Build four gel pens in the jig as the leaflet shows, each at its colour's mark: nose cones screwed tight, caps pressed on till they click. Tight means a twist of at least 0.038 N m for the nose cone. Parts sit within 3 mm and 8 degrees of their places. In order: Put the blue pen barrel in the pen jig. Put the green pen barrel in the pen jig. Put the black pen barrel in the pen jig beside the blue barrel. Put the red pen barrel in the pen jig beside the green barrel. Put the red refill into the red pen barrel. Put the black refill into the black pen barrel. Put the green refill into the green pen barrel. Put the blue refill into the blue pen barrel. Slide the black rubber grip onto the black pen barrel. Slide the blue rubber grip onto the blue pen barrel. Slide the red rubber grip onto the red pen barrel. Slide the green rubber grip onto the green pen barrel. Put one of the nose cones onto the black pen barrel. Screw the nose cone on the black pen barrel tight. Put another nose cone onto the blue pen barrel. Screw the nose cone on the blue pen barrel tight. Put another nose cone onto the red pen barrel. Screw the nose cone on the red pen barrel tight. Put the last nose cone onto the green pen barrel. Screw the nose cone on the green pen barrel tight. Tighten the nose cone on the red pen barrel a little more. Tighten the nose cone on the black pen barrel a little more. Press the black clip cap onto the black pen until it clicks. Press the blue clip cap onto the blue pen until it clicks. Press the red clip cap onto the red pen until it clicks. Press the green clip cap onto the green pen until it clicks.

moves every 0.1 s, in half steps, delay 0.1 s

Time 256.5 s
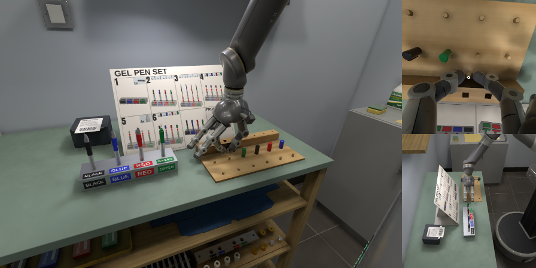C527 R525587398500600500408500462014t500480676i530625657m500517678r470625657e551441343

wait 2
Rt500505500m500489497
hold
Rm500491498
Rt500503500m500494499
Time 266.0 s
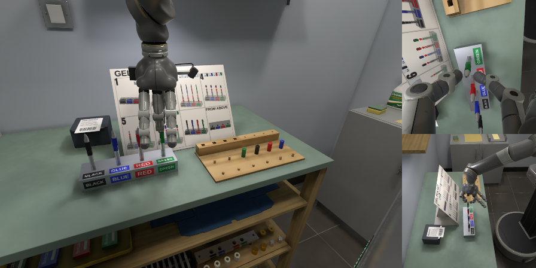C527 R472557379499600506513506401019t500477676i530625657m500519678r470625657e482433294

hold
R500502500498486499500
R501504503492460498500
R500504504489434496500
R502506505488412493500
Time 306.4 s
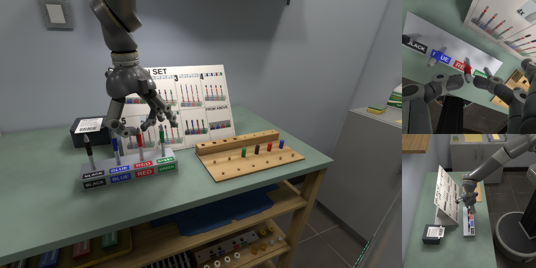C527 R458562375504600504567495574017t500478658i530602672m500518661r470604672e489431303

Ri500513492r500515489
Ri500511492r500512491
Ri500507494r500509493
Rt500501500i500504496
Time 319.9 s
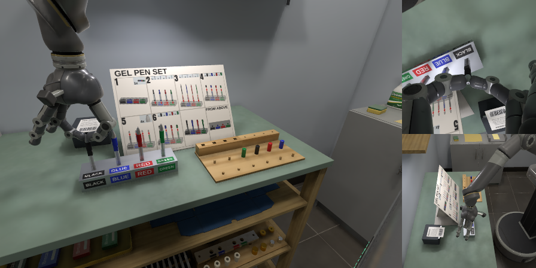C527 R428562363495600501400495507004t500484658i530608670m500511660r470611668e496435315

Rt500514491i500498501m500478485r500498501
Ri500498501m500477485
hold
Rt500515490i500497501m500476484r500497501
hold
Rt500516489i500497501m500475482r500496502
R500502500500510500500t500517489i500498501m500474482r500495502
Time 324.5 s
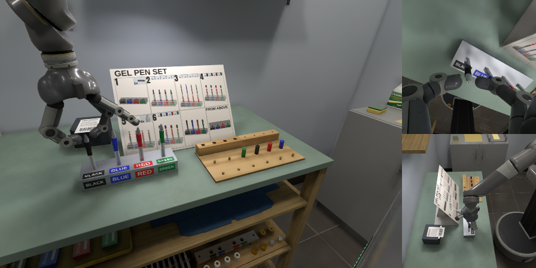C527 R429562362504600504567495574021t500477658i530625657m500520660r470624657e477440294

R500438500
R500440500
R500458500
R499478502
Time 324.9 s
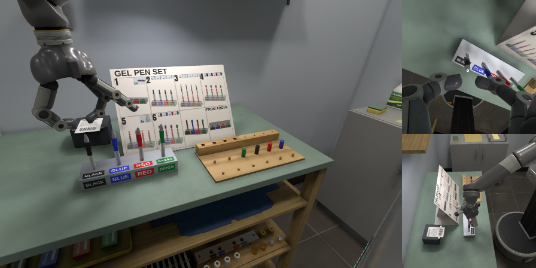C527 R429550362503600504567495574021t500477658i530625657m500520660r470625657e480434292

R499492502
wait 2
Rt500500501m500501502
Rt500490510m500512510
Rt500468519m500535519
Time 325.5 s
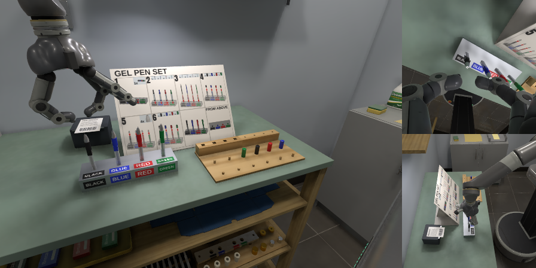C527 R428548363504600504567495574021t500477659i530625657m500520660r470625657e481433292

Rt500447518m500555517
Rt500444507m500550507
Rt500464500m500531499
Rt500480496m500517497
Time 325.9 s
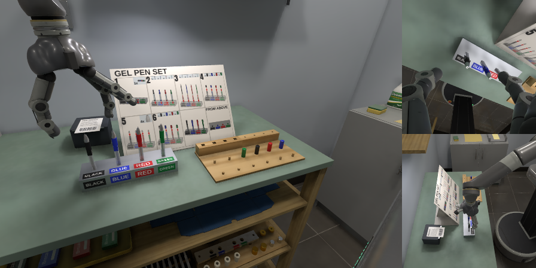C527 R428548363504600504567495574122t500429680i530625657m500574681r470625657e481433292

Rt500491497
hold
R503496499t500503499m500494500
R508486502t500511500m500488500
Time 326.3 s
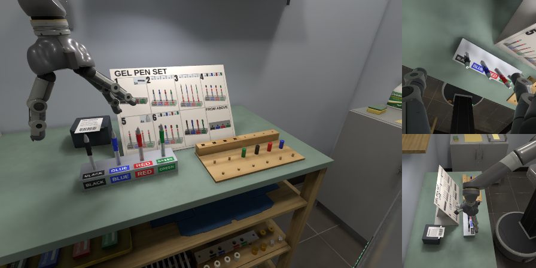C527 R428548363504600504567495574153t500409676i530625657m500591678r470625657e481433292

R521476507t500512500m500489500
R551476515t500510499m500490499
R579484523500496500500t500507499m500489499
R595494527500494500500t500506500m500489500
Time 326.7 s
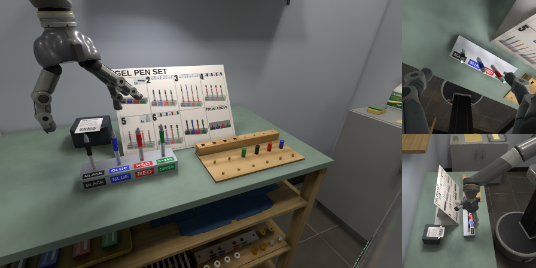C527 R434544364503600504567495574132t500422676i530625657m500576678r470625657e484429291

R601506528500494500500t500506500m500488500
R601514528501492498500t500507500m500488500
R601518528501492498500t500508500m500488500
R603522529498492499500t500508500m500488500
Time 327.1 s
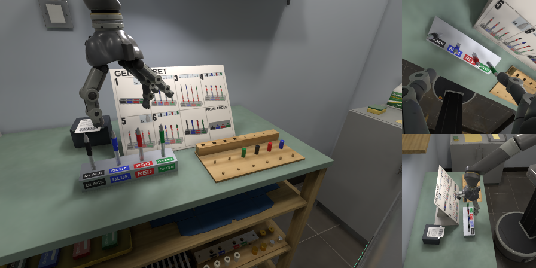C527 R456544371503600505562495578109t500429676i530625657m500561678r470625657e493421295

R603524529500490500500t500508500m500488500
R601526528501490498500t500509500m500488500
R599526527501490498500t500509500m500488500
R598528529500490500500t500510500m500488500
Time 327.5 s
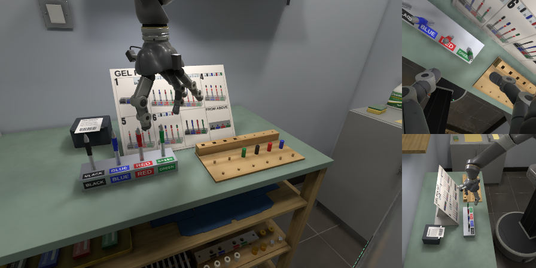C527 R478550377503600505556495583086t500438676i530625657m500547678r470625657e502418302

R600530530500490500500t500510500m500488500
R601532528500490500500t500509500m500488500
R597532526500490500500t500511500m500488500
R599532527501490498500t500512500m500494500
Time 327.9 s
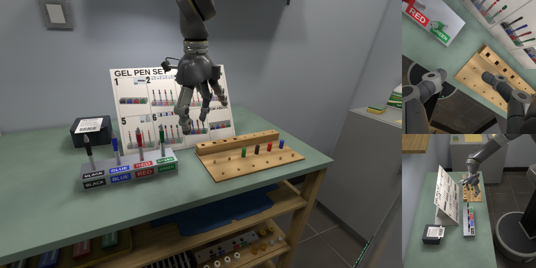C527 R500556384502600505549495587060t500449676i530625657m500532678r470625657e511418311

R598532529501492498500t500512500m500495500
R598534529500492500500t500512500m500496500
R597538526502492501500t500513500
R597538526502494501500t500513500
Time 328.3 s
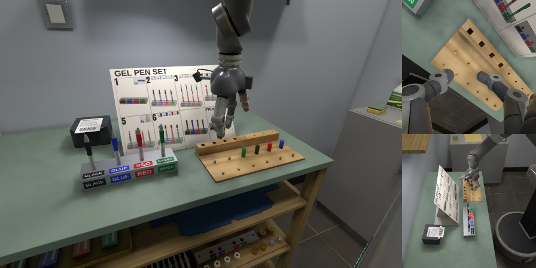C527 R522564390503600505542495590039t500462676i530625657m500524678r470625657e521422321

R593538526500496500500t500505499i500499501m500492498r500499501
R587540525500498500500t500502499i500501500m500499500r500500501
R573538520t500505498i500499500m500495498
R550528514t500514496i500496503m500484494r500496504
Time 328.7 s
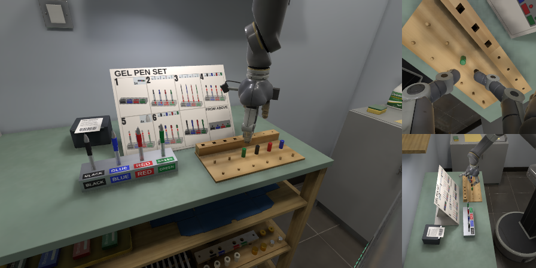C527 R543573396502600505539495592024t500472676i530625657m500518677r470625657e532427331

R526520507t500503501i500500499m500503501r500499500
R510510503i500505496r500501499
Rt500496502i500505496
Ri500505496m500505501
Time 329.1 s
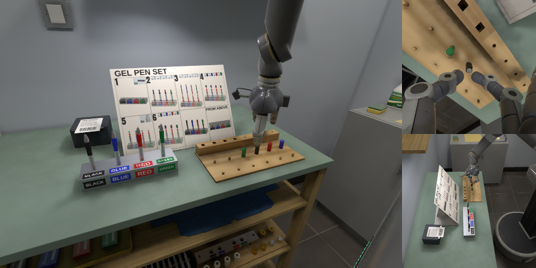C527 R550578398502600505539495592017t500478675i530619662m500517677r470623658e537431335

Ri500504496
Ri500503497
R499506502i500503497
R499514502i500504496
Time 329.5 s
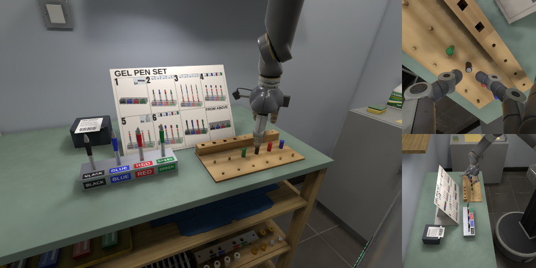C527 R550578398502600505539494592023t500476676i530622659m500522678r470625657e537431335

R499522502
R499526502
R500524500
R502520501
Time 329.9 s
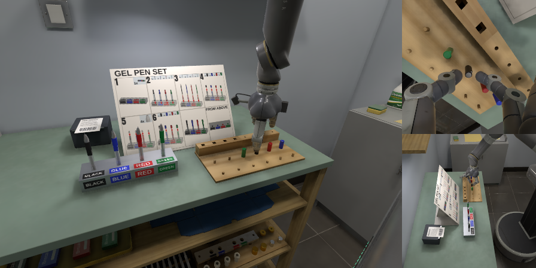C527 R550583399502600505539495592023t500476676i530622659m500522678r470625657e537434337

R500516500
R500510500
hold
hold
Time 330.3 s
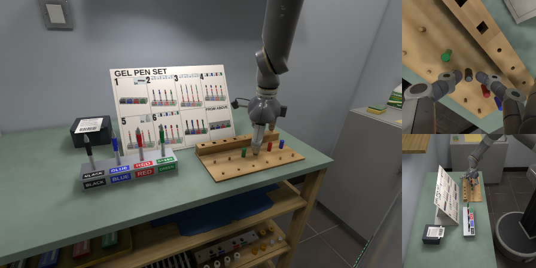C527 R550586399502600505539495592023t500476676i530622659m500522678r470625657e537436339

R500500500
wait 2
Rt500503500m500496500
Rt500507500m500491501
Rt500507500m500491500
Rm500492500
